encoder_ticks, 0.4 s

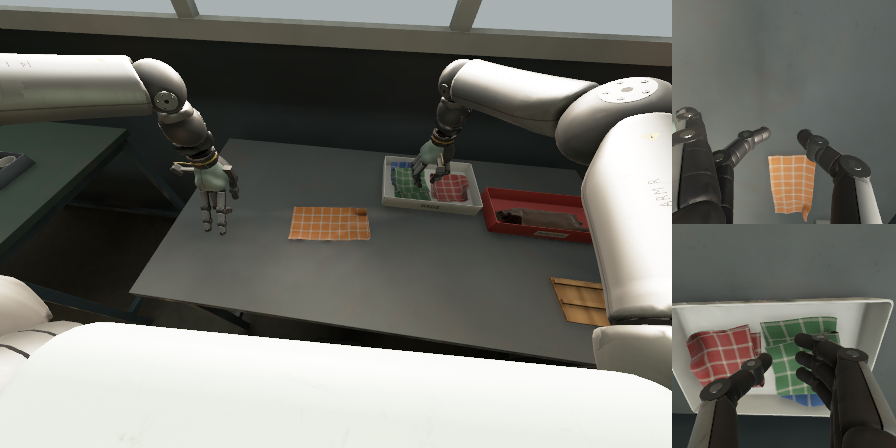R joints 99 17 -120 52 -74 21 36, 684 -244 910, 0 -5 -100, 1 100 -5, 26, tips 0 -23 145, 23 21 146, 0 21 147, -23 21 147. L joints 122 53 -130 109 -71 12 -41, 501 334 954, 1 0 -100, 100 -4 1, 30, tips 0 25 145, 23 -95 136, 0 -23 147, -23 -102 129. Torso joints 728. Base. Head 5 56. Camera 127 7 1443, 55 5 -83, 9 -100 0
3172,2247,680,2637,1205,2287,2454,26,0,-23,145,23,21,146,0,21,147,-23,21,147,3433,2653,570,3288,1244,2190,1582,30,0,25,145,23,-95,136,0,-23,147,-23,-102,129,728,0,0,2048,2104,2686

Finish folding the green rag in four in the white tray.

3152,2177,712,2603,1201,2292,2496,27,0,-23,145,23,21,147,0,21,147,-23,21,147,3434,2653,571,3288,1243,2190,1583,30,0,25,145,23,-100,132,0,-23,147,-23,-103,129,728,0,0,2048,2104,2686
